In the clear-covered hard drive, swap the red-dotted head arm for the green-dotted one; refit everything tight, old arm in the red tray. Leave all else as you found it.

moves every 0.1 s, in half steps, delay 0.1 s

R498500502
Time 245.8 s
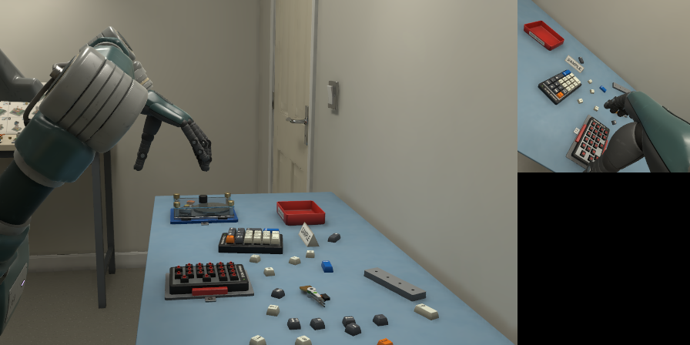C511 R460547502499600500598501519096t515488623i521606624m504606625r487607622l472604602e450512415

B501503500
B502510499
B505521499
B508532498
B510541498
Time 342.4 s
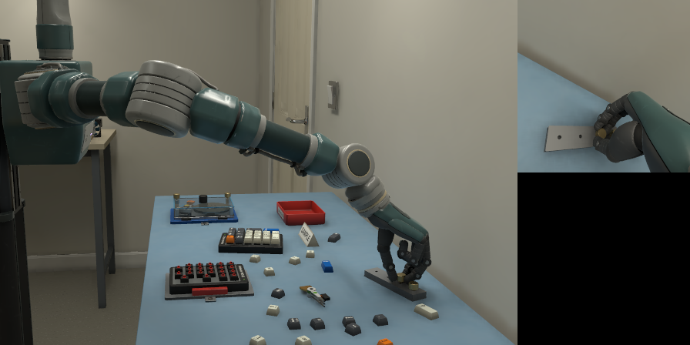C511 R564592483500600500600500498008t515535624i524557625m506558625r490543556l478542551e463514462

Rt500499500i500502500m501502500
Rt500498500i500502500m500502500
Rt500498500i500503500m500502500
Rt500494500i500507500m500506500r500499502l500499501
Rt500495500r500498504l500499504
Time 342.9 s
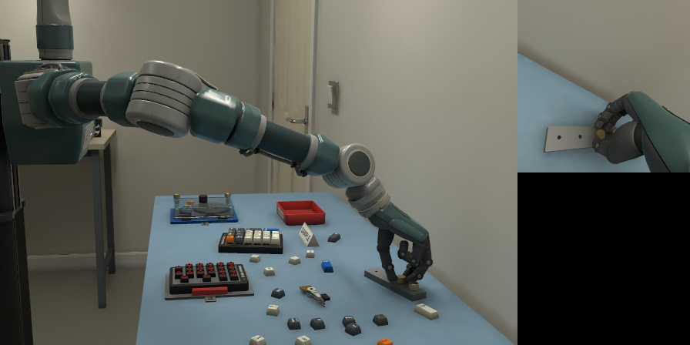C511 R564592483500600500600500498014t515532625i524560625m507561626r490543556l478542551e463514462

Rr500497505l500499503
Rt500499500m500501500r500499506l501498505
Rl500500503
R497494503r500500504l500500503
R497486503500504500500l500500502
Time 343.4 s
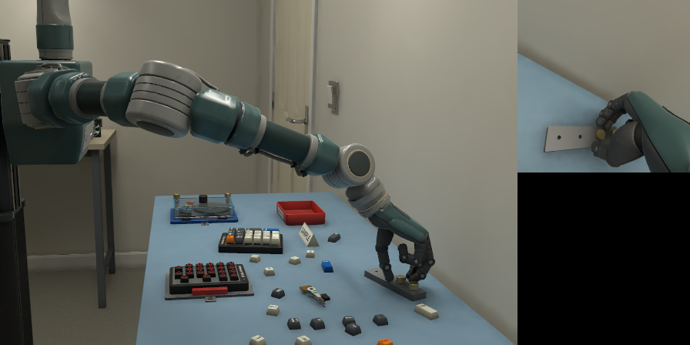C511 R564592483500600500600500498023t515528625i524566625m507566626r490541563l478540556e463514462

R495466503500522500500r500500502
R493448505500542500500
R486430517498564500500r500500501l501500501e506480509
R476428534498582500500e516484522
R458452565500592500500e531496539
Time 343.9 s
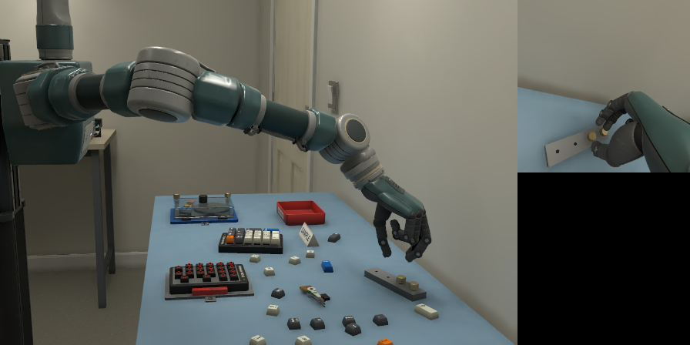C511 R562579486500600500592500461023t515528625i524566625m507566626r490541566l479539558e463509463

R439480595500596500500l500500501
R428496609500598502500
R427496611500598502500e556490602
R428498609500598502500
R431498602500592502500
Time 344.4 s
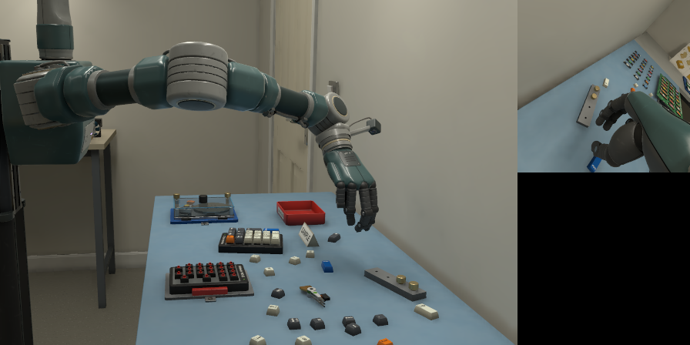C511 R544575514502600500519500402023t515528625i524566625m507566626r490540566l479540560e476506485

R441500586499576504500e528502588
R454500564501556504500e518490569
R474498535502532502500e510494541
R489500512
hold
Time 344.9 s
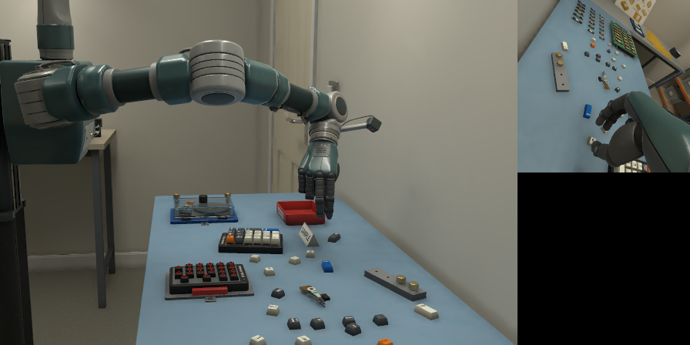C511 R535575527500600500476500403023t515528625i524566625m507566626r490540566l479540560e480505499

hold
R497500503500500500500
hold
R489500512500508500500e503494515
R477500530500524500500e504492529
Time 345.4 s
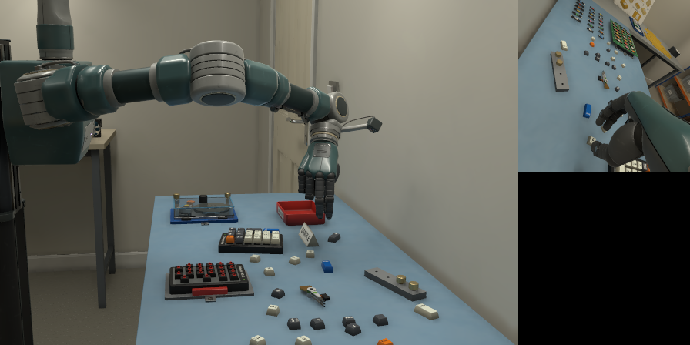C511 R534575528500600500473500404023t515528625i524566625m507566626r490540566l479540560e480505500

R464498554500546498500e509502545
R451500578500564498500e511528545
R442502592500578500500e510538547
R435504597500586500500
R432504600500588500500
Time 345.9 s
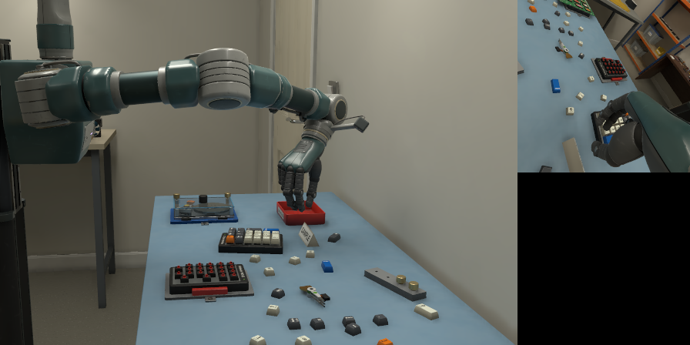C511 R521576549501600499423500436023t515528625i524566625m507566626r490540566l479540560e483510511

R431504602502588500500
R431504602502590500500
R429504602502590500500
R429504602502590498500
R431504602502590498500e497496475
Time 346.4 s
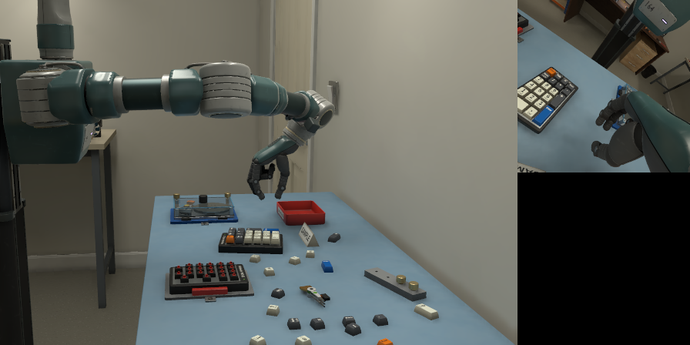C511 R505577573500600499400500505023t515528625i524566625m507566626r490540566l479540560e483514512

R431504602504590499500
R431502602504590499500
R431502602504588499500
R434504598502586498500
R443510584502578498500
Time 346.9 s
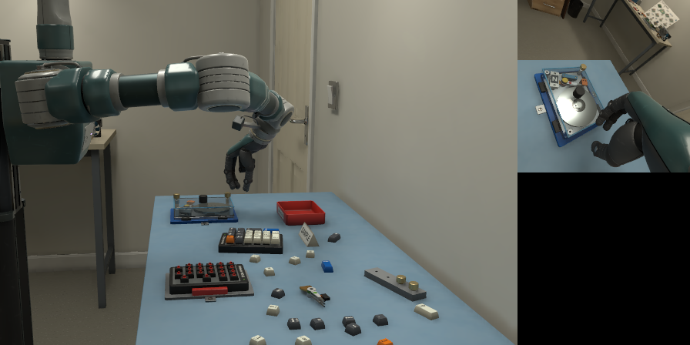C511 R487578600500600499436501577023t515528625i524566625m507566626r490540566l479540560e482510508

R458520563504566499500
R476524536504548499500
R489524514502526498500
R495522503502510498500
R500520500
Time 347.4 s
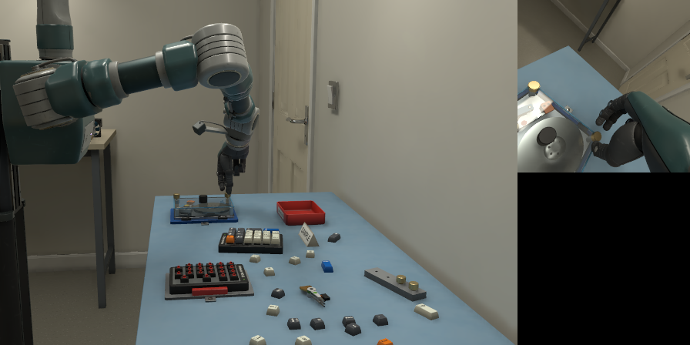C511 R480583612500600499476501597023t515528625i524566625m507566626r490540566l479540560e481498515

R498516500
hold
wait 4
R500502502
hold
hold
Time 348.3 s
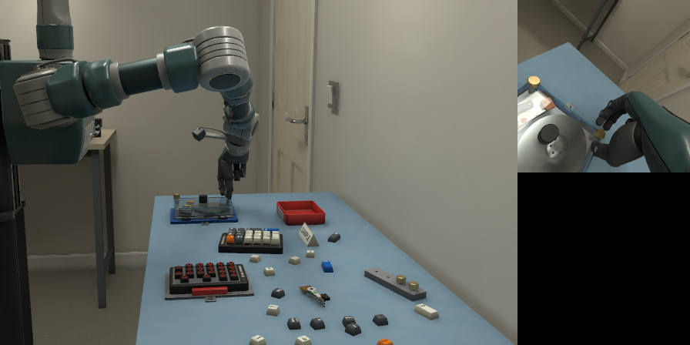C511 R480586611500600500476500597023t515528625i524566625m507566626r490540566l479540560e481499515

R498502502500498500500t500504500i500497500m500496500
R498502502500496500500t500506500i500495500m500494500
R498502502500494500500m500494500
R500502502500492500500t500507499i500495500m500494499
R500502502500486500500t500506499i500495500m500494499
R498502502500476500500t500504500i500495500m500494500
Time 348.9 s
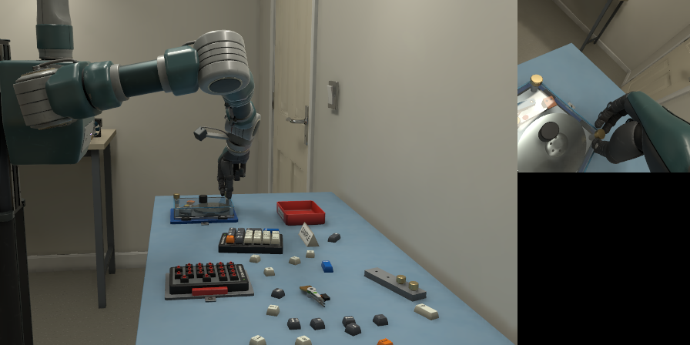C511 R480586611500600500471500596012t516533625i524560625m507559626r490540566l479540560e482503515

R498502502500458500500t499500500i500494500m499500500
R500502502498440500500t499502499i499499499m499498499
R500502502498420500500t499509497i498496498m499496497r500500499l500500499
R500502502500402500500t500516495i498494497m500493497r500500497l500500497
R500502502500396500500t501519494i498490497m500492497l501500497
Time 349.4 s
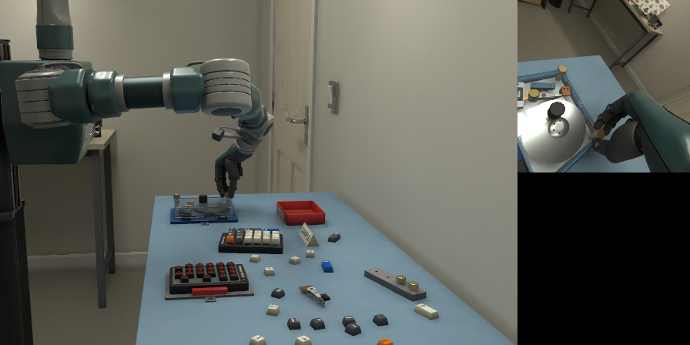C511 R480586611501600499433501574009t516533625i524558626m506557625r490540566l479540559e483514519

R500502502498394500500r500500497
R500500502498394500500t500517494i498489496r500500497l501501498
R500502502498394500500t500516494i498490496l500500498
R500502502498394500500i498489496r500500497l500500498
R502500502498396500500i498490496r500500497l500500498
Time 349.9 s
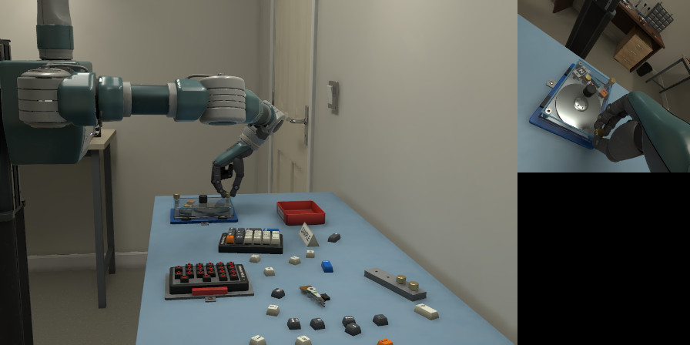C511 R480586612500600501401500486006t516536624i524558626m506556625r490540561l479540555e479521544

R502500502498396498500
R502500500498394498500t499515495i497488496r500501497l500501498
R502500500498394498500
R502500500498396498500
R502500500498396498500r499501499l500501498
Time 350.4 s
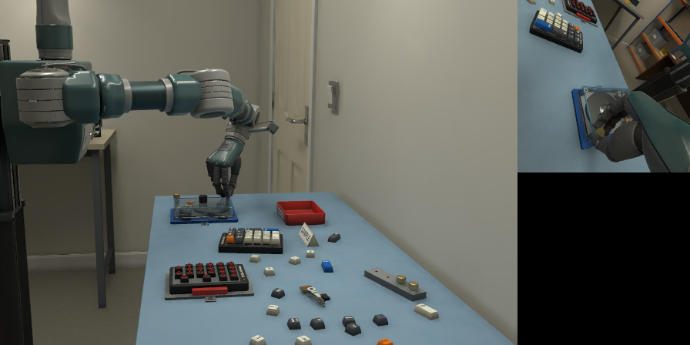C511 R479586612499600500456500410006t516536624i524559626m506556626r490541557l478541552e472518560

R504500501498394498500e512526482
R504500501500394500500
R504500501500396500500m500492496r500502499
R502502502500394498500
R502500502500394498500t503517494i498491496
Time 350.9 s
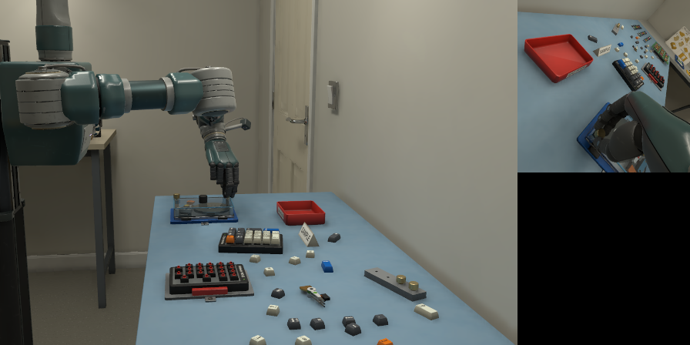C511 R479586611499600499549500413006t513535624i524557626m506556625r490542556l478542551e474516555

R502500502500394500500
R499502504500396500500
R499500504500396500500
R499500504502394500500
R499502504502394500500e536612369
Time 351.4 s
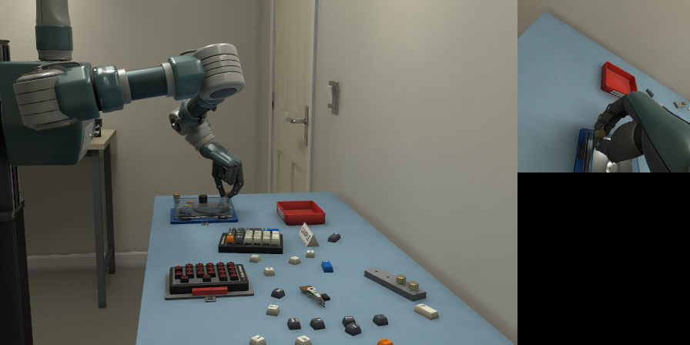C511 R480586611500600499600500491007t514534624i523557625m507556625r490543556l478542550e479505541

R497500503500396500500e527656361
R498500502502402500500t505517494i499492497
R497502503502414498500
R497500503502438498500m499495498
R497500503502460500500
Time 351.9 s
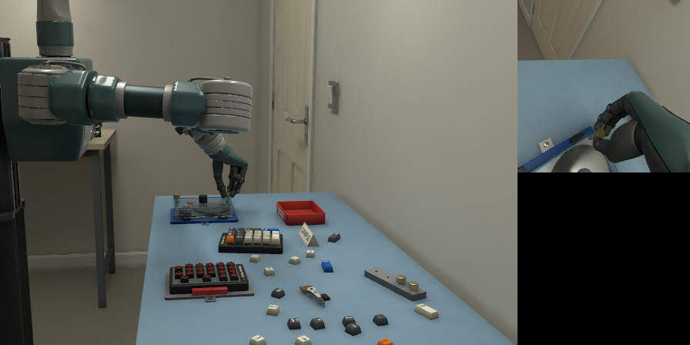C511 R480586611500600499569501572006t515534624i524557625m507555625r490543556l478542550e483521514

R497500503502478500500
hold
hold
R498500502500500500500
hold
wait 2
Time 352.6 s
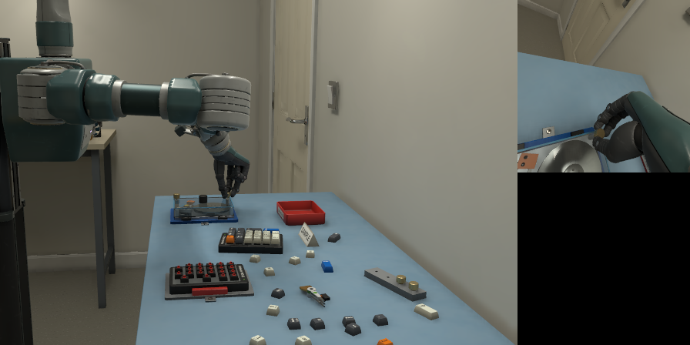C511 R480586611500600500554500584006t516535624i524557625m506555625r490543556l478542550e483519510

R498500502
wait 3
Rt501517494
R497500503500502500500t500508498i499496499m500498499
R497500503500506500500t500499500i500501500m500501500
R497498503500510500500
R497498503500516500500t500499500i500502500m500502500
R497498503500536500500t501499500i500502500m500502500
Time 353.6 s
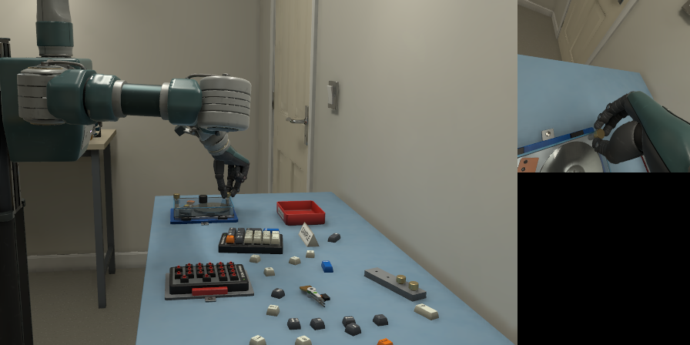C511 R480585611500600500559500581010t515532625i524558625m506556625r490543556l478542550e483520510

R498498502500560498500t501497500i500504500m500504500
R497500503500584498500t500495499i500505500m500507500r500500503l500499501
R497500503500602500500r500498506l501498505
R500500502500610500500t499499500r500496505l500498504
R500500502498610498500r500498505l501499506
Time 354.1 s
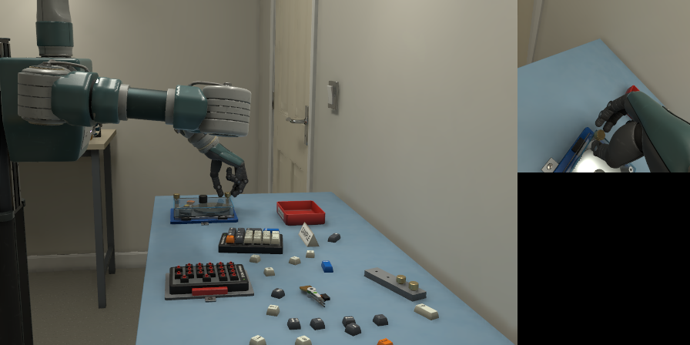C511 R480585612499600501597501524021t515527624i524564625m506564625r490542560l478540553e483524524

R498500502498610498500r500501503e478524594
R498498502498612498500r500501503l501500504e475512587
R498500502498612500500r500500502l500500502e474480582
R500498502500610500500e476454575
R500498500500610498500r500499501l500500501e478450563
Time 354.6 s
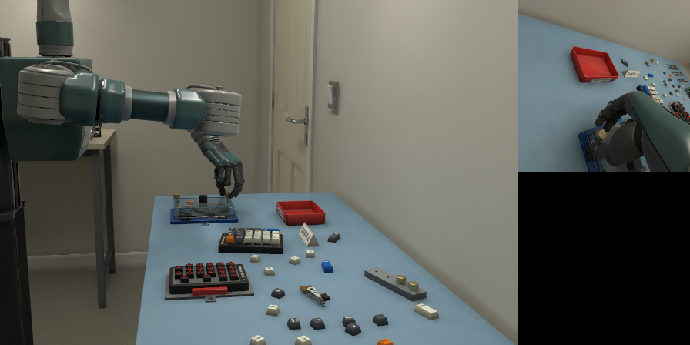C511 R480585612500600500570500429021t515529625i524564625m506564625r490541565l479539559e477527547

R500498498500612498500r500499501e479470553
R500496500500610500500e480486535
R498498500502610500500m501501500e489500524
R497502497502610500500
R500498498502610500500
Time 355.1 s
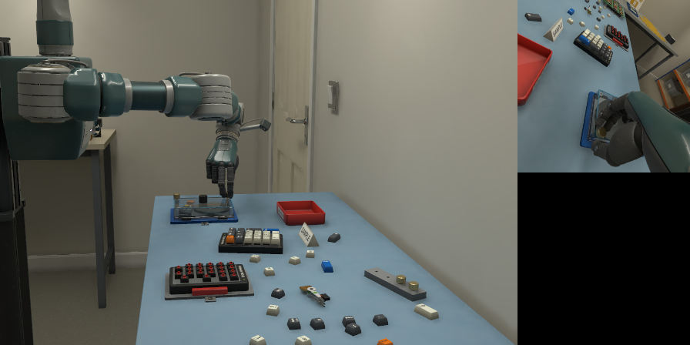C511 R480586612500600500465500406021t515529625i524564625m506565625r490540566l478539560e472522559

R501498496502610500500
R499502496500608498500
R497500497500608498500
R497500497502610498500
R497500497502610500500
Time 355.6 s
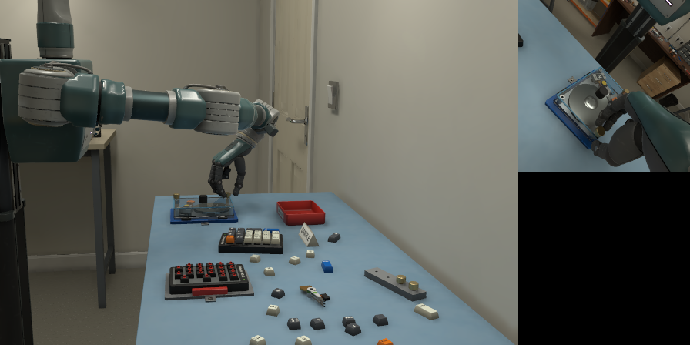C511 R480586612501600499404500471021t515529625i524564625m507565625r490540566l479539560e477527549

R497500497502610500500
R497500497502610498500
R497500497502610498500
R494500499502610498500
R494500501502606498500e503458419
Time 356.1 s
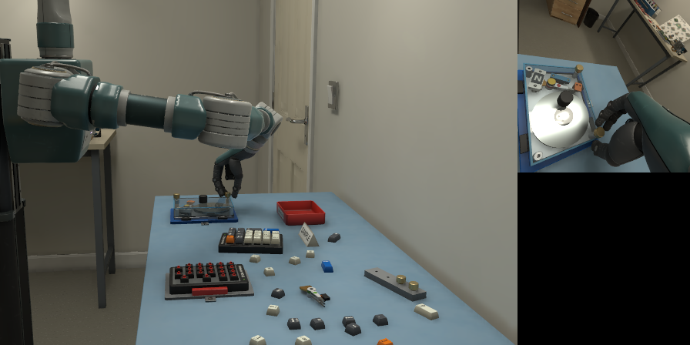C511 R481586611500600499434501575021t515529625i524564625m507565625r490540566l479539560e483528516

R494500501504586499500
R494502501502560498500
R496502501500532498500
Re500486498
Rt501500500
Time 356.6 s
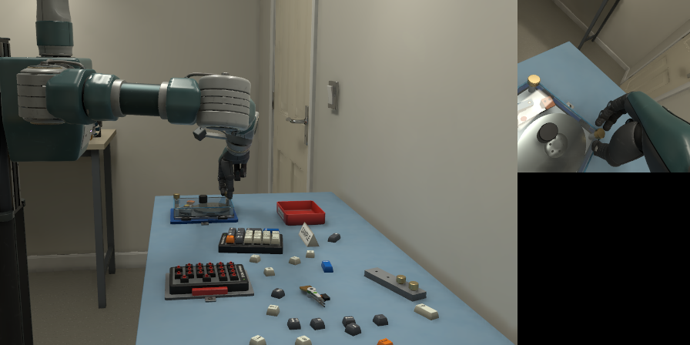C511 R480586611500600499476501597021t514529625i524564625m507565625r490540566l479539560e483518508

R496502501500500500500
hold
hold
R498502502500498500500t501503500i499497500m500497500
R498500502500496500500t501505500i499495500m500495500
R498500502500494500500t500505500i500495500
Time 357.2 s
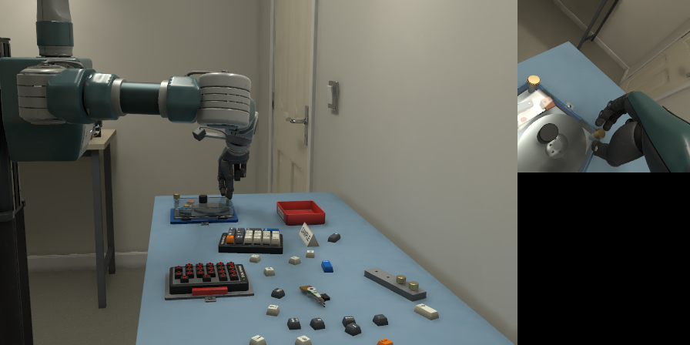C511 R480586611500600500476500597020t515529624i524564625m507565625r490540566l479539560e483518508

R498502502500492500500t500505500i500495500m500495500
R498502502500484500500t500505500i500495500m500495500
R498502502500476500500t500505500i500498500m500495500
R500502502500458500500t500504499i500498499m499499499
R500502502500440500500t500509497i499496498m499497498r500500498l500500498
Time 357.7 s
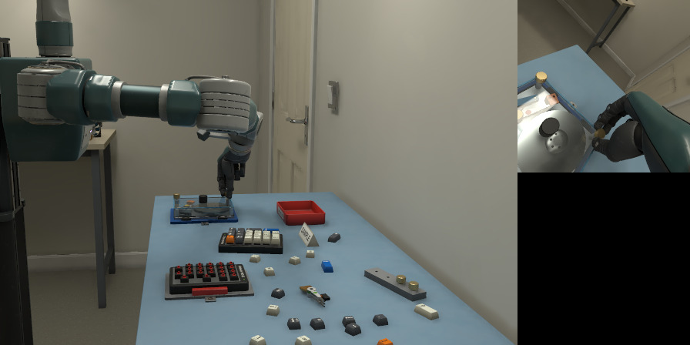C511 R480586611500600500464500593010t516533625i524558626m507558626r490540566l479539560e483521509

R500502502500418500500t500514495i498493497m499495497r500500497
R500502502498402500500t499514495i498492497l501500497
R499502504498396500500t499514495i498491497m500494497r500500497
R499502504500394500500t498513495r500500497l501501498
R500500502500394500500l501501498
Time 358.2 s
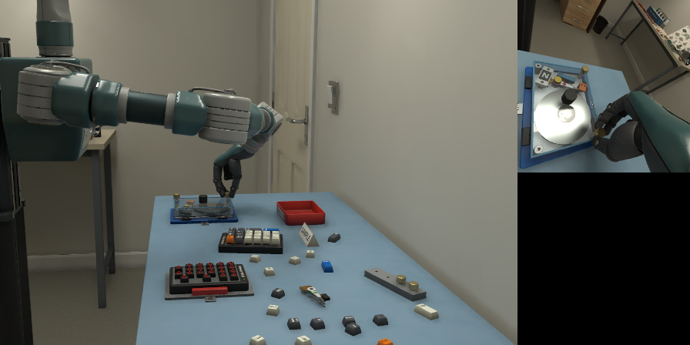C511 R480586611500600500410500543007t517536624i524558625m506557625r490540563l479539557e482528526

R502500502498394500500m500495498r500500497l500500498
R501500504498394500500l500500498
R500500502498396500500
R500500502498396498500r500501498l500501498
R502500502498394498500
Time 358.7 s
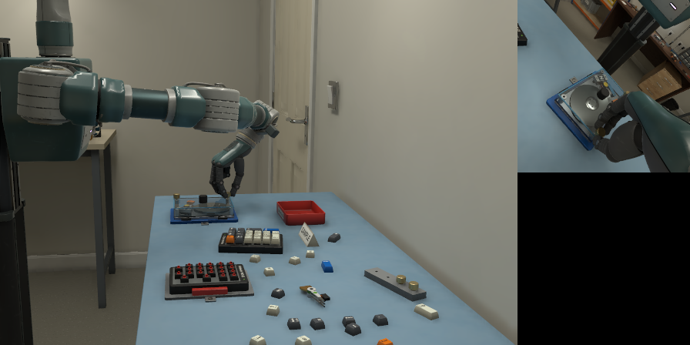C511 R480586612499600500419500442007t516536624i524559626m506558625r490540559l479540554e475524555

R502500502498394498500
R502500500498394500500t499512496m500493497r500501499l500501498
R500500500498394500500
R500500500498396498500
R500500500500396498500r499501499
